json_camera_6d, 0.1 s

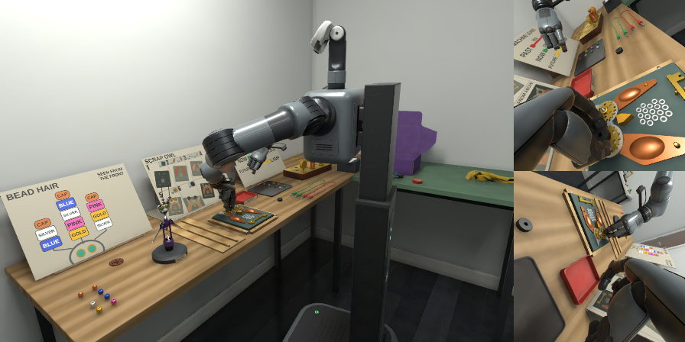R -13 2 1651, -35 82 45, -41 29 -86, 29, tips 17 15 108, 27 77 109, 6 44 74, -13 40 67. L -120 154 1363, 3 96 29, -33 28 -90, 17, tips 18 -31 123, 25 -66 125, 6 -65 124, -14 -42 56. Base. Camera 1378, -4 -96 -28
{"right": {"position": [-0.013, 0.002, 1.651], "rotation": [0.841, 0.489, -0.233, -0.409, 0.293, -0.864], "gripper": 0.029, "thumb": [0.017, 0.015, 0.108], "index": [0.027, 0.077, 0.109], "middle": [0.006, 0.044, 0.074], "ring": [-0.013, 0.040, 0.067]}, "left": {"position": [-0.120, 0.154, 1.363], "rotation": [0.943, 0.069, -0.325, -0.331, 0.278, -0.902], "gripper": 0.017, "thumb": [0.018, -0.031, 0.123], "index": [0.025, -0.066, 0.125], "middle": [0.006, -0.065, 0.124], "ring": [-0.014, -0.042, 0.056]}, "base": [0.000, 0.000, 0.000]}

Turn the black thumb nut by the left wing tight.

{"right": {"position": [-0.014, 0.002, 1.651], "rotation": [0.841, 0.488, -0.233, -0.409, 0.293, -0.864], "gripper": 0.028, "thumb": [0.017, 0.015, 0.108], "index": [0.026, 0.077, 0.109], "middle": [0.006, 0.043, 0.074], "ring": [-0.013, 0.041, 0.066]}, "left": {"position": [-0.123, 0.154, 1.363], "rotation": [0.761, 0.154, -0.630, -0.647, 0.233, -0.726], "gripper": 0.003, "thumb": [0.017, -0.040, 0.120], "index": [0.024, -0.058, 0.122], "middle": [0.006, -0.060, 0.123], "ring": [-0.014, -0.043, 0.056]}, "base": [0.000, 0.000, 0.000]}
